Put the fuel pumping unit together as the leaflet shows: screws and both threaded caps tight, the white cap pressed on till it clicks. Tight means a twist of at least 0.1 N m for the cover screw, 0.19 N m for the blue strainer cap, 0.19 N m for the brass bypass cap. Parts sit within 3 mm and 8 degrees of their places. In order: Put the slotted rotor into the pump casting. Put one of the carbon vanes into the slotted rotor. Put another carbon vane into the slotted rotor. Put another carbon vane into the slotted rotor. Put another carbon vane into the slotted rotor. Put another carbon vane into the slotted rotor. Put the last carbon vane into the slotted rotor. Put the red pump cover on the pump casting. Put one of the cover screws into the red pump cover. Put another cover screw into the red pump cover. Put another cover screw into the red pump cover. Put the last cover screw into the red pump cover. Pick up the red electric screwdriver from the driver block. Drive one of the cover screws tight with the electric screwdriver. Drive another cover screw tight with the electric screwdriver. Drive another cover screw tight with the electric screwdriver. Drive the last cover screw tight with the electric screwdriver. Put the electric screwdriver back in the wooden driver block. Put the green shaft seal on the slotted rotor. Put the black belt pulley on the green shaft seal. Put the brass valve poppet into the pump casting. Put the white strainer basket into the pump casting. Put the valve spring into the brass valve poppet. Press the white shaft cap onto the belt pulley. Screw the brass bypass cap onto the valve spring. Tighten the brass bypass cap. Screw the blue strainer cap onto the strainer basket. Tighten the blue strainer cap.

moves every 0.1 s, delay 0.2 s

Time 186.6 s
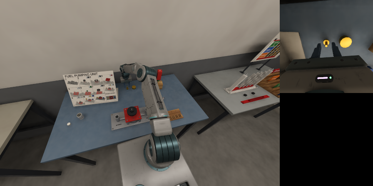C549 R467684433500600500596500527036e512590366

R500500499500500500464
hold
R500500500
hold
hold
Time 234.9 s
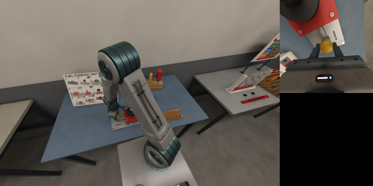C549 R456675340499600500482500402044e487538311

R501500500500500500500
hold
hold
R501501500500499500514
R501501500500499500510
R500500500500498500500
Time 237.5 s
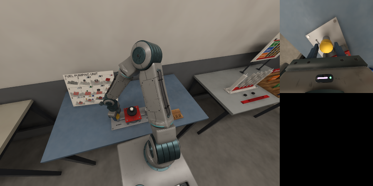C549 R456675339500600499497501600054e511547339

R500500499500445500500
R500500500500445500500
R500500500500445500500
R500501500500445500500e515517517
R501501500500445500500
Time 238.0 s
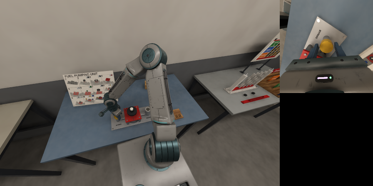C549 R456675339500600499412501548054e518554347

R501500500500445500500
R500500500500445500500e512516513
R500500500500445500500
R500500501500445500500
R500500500500446500500e510516511
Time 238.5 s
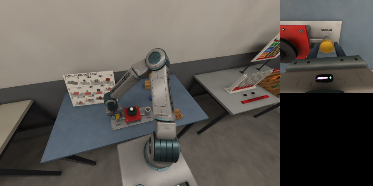C549 R456675339500600499414499449054e525563355

R500500499499455500500
R501500500499467500500
R500500500500482500500
R500500500500494500460
R500500500500499500460
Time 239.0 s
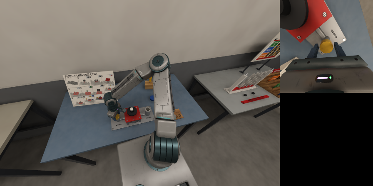C549 R456675339500600498478498403054e528569359

R500500500500500500460
R500500500500500500490
R500500500500500500490
R500500500500500500490
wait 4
R500500500500513500500
R500500500500528500500e497494497
R500500500500541500500
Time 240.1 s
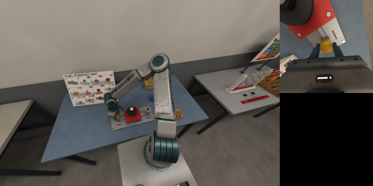C549 R456675339500600498478498402044e528569358

R500500500500550500500
R500500500500554500500e491485490
R500500500500556500500
R500500500500556500500
R500500500500556500500e489485487
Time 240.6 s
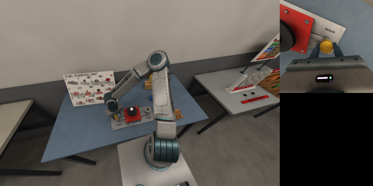C549 R456676339499600498412499453044e523562354

R500500500500556500500
R501500500500555500500
R501500500500555499500
R501500500500556499500e486487486
R501500500500556499500
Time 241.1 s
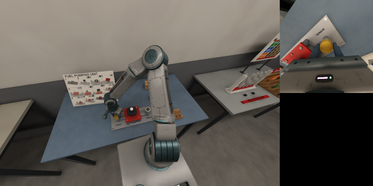C549 R456675339499600499415500553044e517553346

R501500500500556499500
R501500500500556499500
R501500500500556499500
R501500500500555500500e487491486
R501500500500555500500
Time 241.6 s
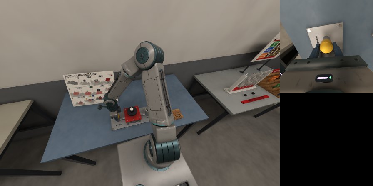C549 R456675339500600499504501600044e508546337

R501500500500556500500
R501500500500556500500
R501500500499555500500
R501500500499555500500
R501500500500556500500
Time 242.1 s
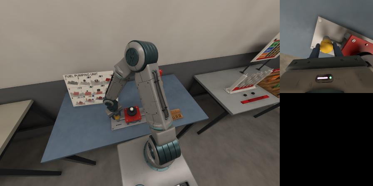C549 R456676339500600499588500547044e501542328

R501500500500556500500
R501500500500555500500e489497486
R501500500500555500500
R501500500500555500500
R501500500500555500500
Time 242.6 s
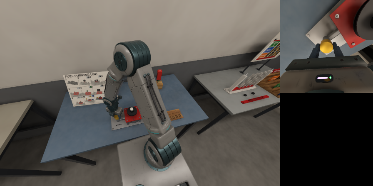C549 R456676340500600499585500447044e494539320

R501500500500555499500
R500500500500554499500e488499487
R500500500500545500500
R500500500500534500500
R500500500500519500500
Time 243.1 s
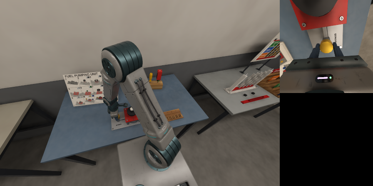C549 R456676340500600500500500400044e488538313

hold
hold
R500500500500499500514
R500500500500499500510
hold
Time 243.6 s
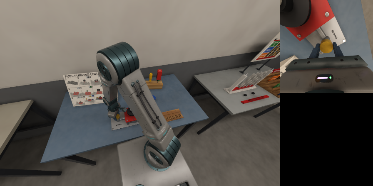C549 R456676340499600500476500403044e486538312

hold
R501500500500498500500
R501500500500488500500
R500500501500474500500
R500500501500460500500
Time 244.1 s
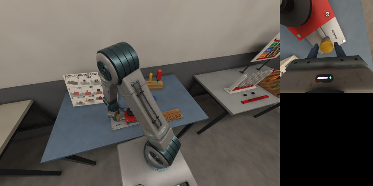C549 R456676340499600500480500402054e487538312

R500500500500450500500
R500500500500446500500e513501515
R500500500500445500500
R500500501500445500500
R500500500500445500500
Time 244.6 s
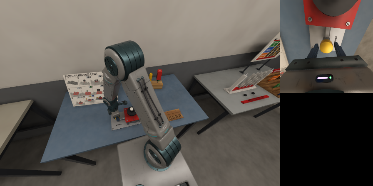C549 R456676340500600499560500420054e492539319

R500500500500445500500e515504517
R500500500500445500500
R500500500500445500500
R500500499500445500500
R500500499500445500500
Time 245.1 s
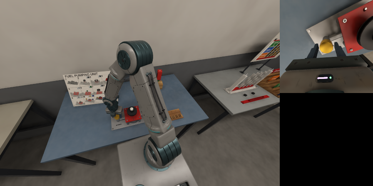C549 R456676339500600499599500511054e499541327

R500500500499445500500e516509519
R500500500500445500500
R500500500500445500500e516510518
R500500499500445500500
R500500501500445500500
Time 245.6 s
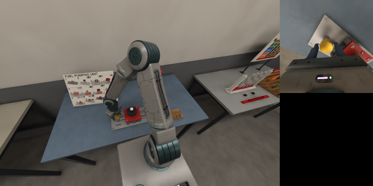C549 R456676339500600499540501592054e507545335

R501500500500445500500e515513518
R500500499500445500500
R500501500500445500500
R500501500500445500500e514515516
R500500500500445500500
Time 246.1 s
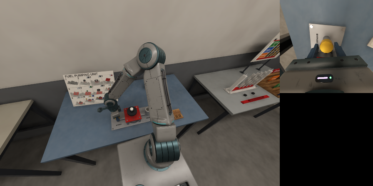C549 R456676339500600499441501581054e515552345

R501500500500445500500
R501500500500445500500e514516514
R500500499500445500500
R500500500500445500500
R500500500500445500500e512517513
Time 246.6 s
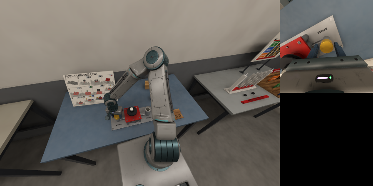C549 R456676339500600499400500491054e523560353

R500500500500445500500
R500500501500447500500
R500500500500455500500e508514508
R500500500500466500500
R501500500500481500500
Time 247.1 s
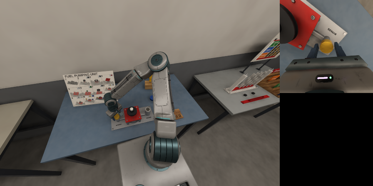C549 R456676339500600499455499411054e527569358

R500500500500494500460
R500500499499500500460
R500500500499501500460
R500500500500500500490
R500500500500500500490
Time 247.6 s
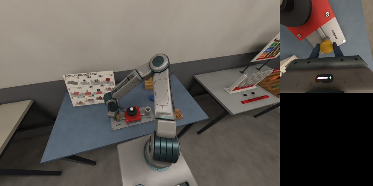C549 R456675339500600498477498403044e528570359

R500500500500500500490
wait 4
R500500500500513500500
R500500500500527500500
R500500500500541500500e495490494
R500500500500551500500
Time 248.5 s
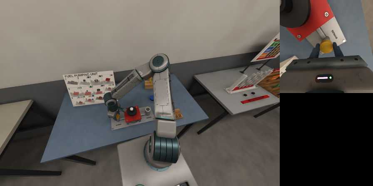C549 R456675339500600499464499407044e527568358

R500500500500555500500
R500500500500555500500e491484490
R500500500500555500500
R500500500500556500500
R500500500500556500500e489485487
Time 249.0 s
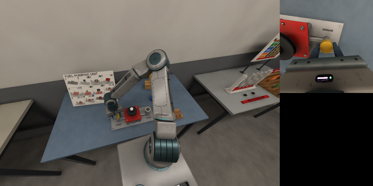C549 R456676339500600498403499475044e522560353

R500500500500556500500
R501500500500556500500
R501500500500556500500
R501500500500556499500e486487485
R501500500500555499500
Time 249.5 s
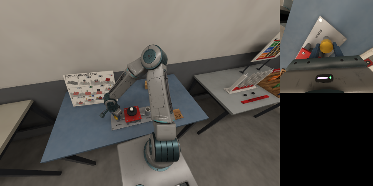C549 R456676339499600498430501572044e515552344

R501500500500555499500
R501500500500556499500
R501500500500556500500e486490485
R501500500500556500500
R501500500500556499500
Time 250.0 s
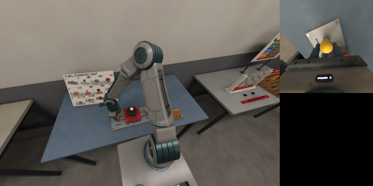C549 R455676339500600499527501596044e507545336

R501500500500555499500
R501500500500555500500
R501500500500556500500
R501500499500556500500
R501500499500555500500e489497487
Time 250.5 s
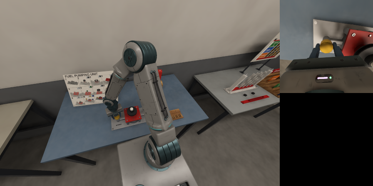C549 R456676339500600499597501524044e499541327

R501500499500555500500
R501500499500555500500
R501500500500555500500
R501500500500555500500
R500500500500556500500
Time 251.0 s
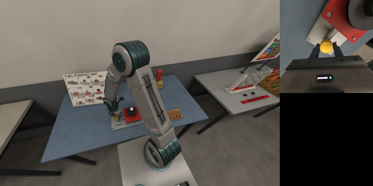C549 R456676340499600499570500428044e493539319

R500500500500554500500
R500500500500545500500
R500500500500534500500
R500500500500519500500e497500498
hold
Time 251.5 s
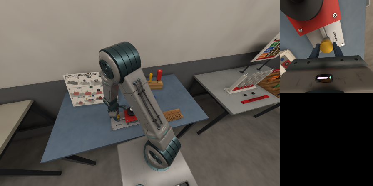C549 R456676340499600500484500401044e486538312

R501500500500502500500
hold
R501500500500501500515
R501500500500501500513
hold
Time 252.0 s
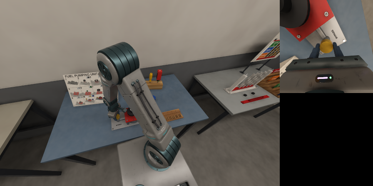C549 R456676340499600500474500403055e487539312

hold
hold
hold
R500484501500496500500
R501467503500491500529
R508458512500480500500
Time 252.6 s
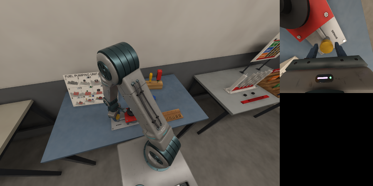C549 R456674340500600500476500403057e488537311

R515461523500470499500
R522472535500465499500
R528483540500465500500
R534494542500465500500
R537501541500464500500
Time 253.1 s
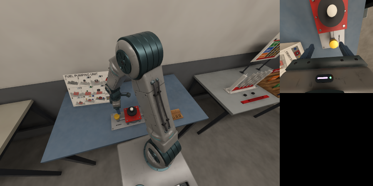C549 R465657354499600500528500404086e504531310

R538507539500464500500
R539509537500465500500e524510527
R541512535500464499500e527511528
R542514533500464500500
R542515531500465500500
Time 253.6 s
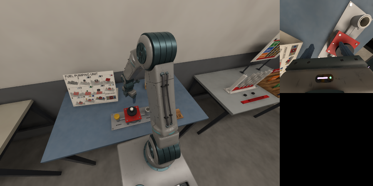C549 R486660374499600500582500442086e516535324

R543516529501465500500
R544518527501464500500
R545519525500464500500
R546520522500465500500
R546521520501465500500
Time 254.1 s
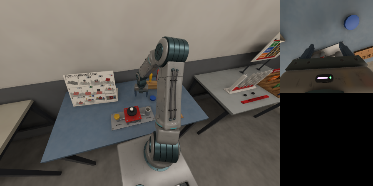C549 R510669390499600499600501505086e533543337

R545522518501466500500
R543521515500468499500e538523511
R534518510500474499500e531519508
R523514505501482500500
R510508502501490500500
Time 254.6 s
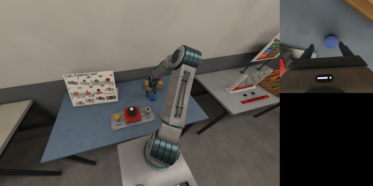C549 R532680398499600499580501561086e552555344

R503503501
hold
hold
hold
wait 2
R499503499500495500500
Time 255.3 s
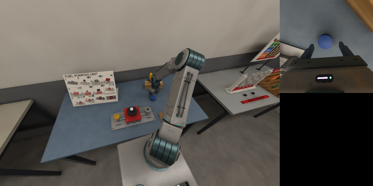C549 R535683399499600500574501567086e555557345

R498508499500490500500
R498511499500490500500
R499512500500492500500
R499514500500495500500
R500515500
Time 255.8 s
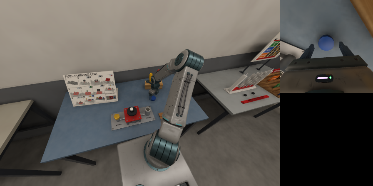C549 R534687399499600500564501577086e556559347

R500510500
hold
hold
R500500500500500500460
R500500500500500500460
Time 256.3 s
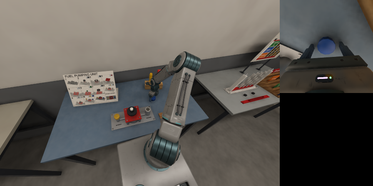C549 R534691399499600500563501578086e556562349

R500500500500500500460
R500499500500500500490
R500499500500500500490
R500500500500500500490
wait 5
R499488498500492500500
R499477496500482500500
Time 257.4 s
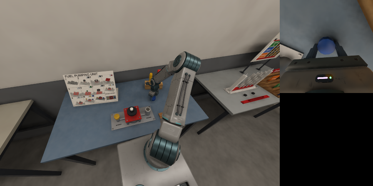C549 R534691399499600500563501578059e556562349

R497474490500471500500
R495477484500462500500
R493480480500457500500
R493481478500456500500e516490481
R493483477500456500500
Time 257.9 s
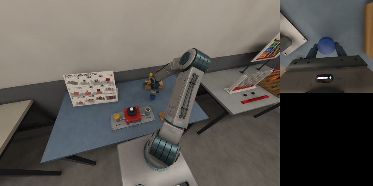C549 R532679392499600500510500599059e561554340

R492484476500457500500
R491485475499457500500
R492486475499457500500
R492487475500456500500e515495484
R492488474500456500500e515496484
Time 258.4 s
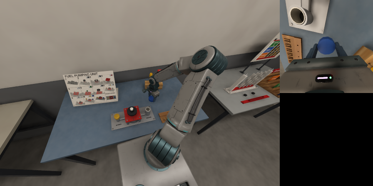C549 R528670379499600500434500575059e567549330

R491489473500457501500
R491490473499457500500
R491492473500457500500
R491494473500457500500
R491497473500457500500e514505493
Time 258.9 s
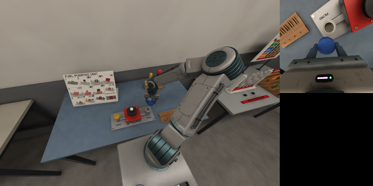C549 R523664365499600500400499502059e574547322

R492501475499460500500
R494507483499468500500
R497510490500477500500
R498506496500487500500
hold
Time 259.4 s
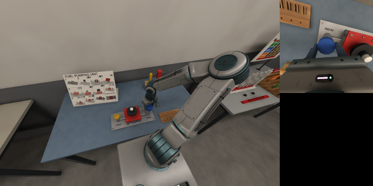C549 R519666354499600500419499441059e579550321

R500500500
hold
hold
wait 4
R499503502
R497506503
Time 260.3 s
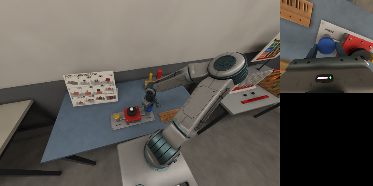C549 R519667353499600499422499438059e579551322

R497508504
R498507504
R498505502
hold
R500502500
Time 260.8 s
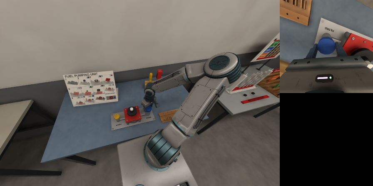C549 R518670355499600499422499438059e578553326

R501503500
R500503500
R500503500
hold
hold
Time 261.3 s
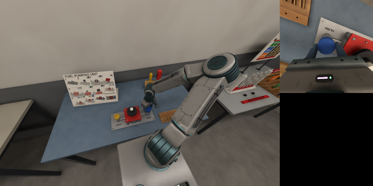C549 R518672355499600499422499438059e578554327

hold
R500503500
R500506499
hold
R500502499
hold
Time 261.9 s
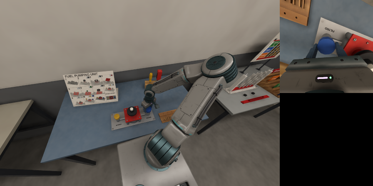C549 R518673355499600499422499438059e578555328

hold
R500501500500513500500
R500500500500527500500
R500500500500541500500
R500500499500551500500e485488497
R500500499500555500500
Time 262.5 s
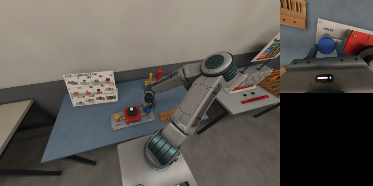C549 R518673355499600500408499461059e574551328

R500500499500555500500
R500500499500555500500
R500500499499556501500
R500500499500556501500
R500500499500556500500
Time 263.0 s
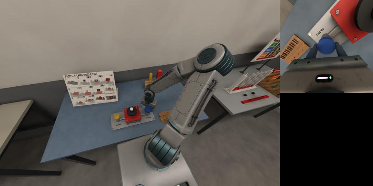C549 R518673355499600500419499559059e563544326

R500500499500556500500
R500500499500555500500e479491498
R500500499499555500500
R500500499499556500500
R500500499499556500500
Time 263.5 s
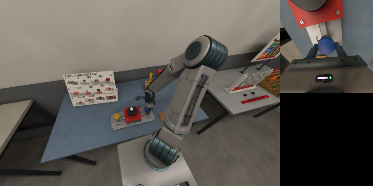C549 R518673355499600500510500599059e551538325

R500500499499555500500
R500500499499555500500
R500500499499556500500
R500500500499556500500
R500500500499555500500
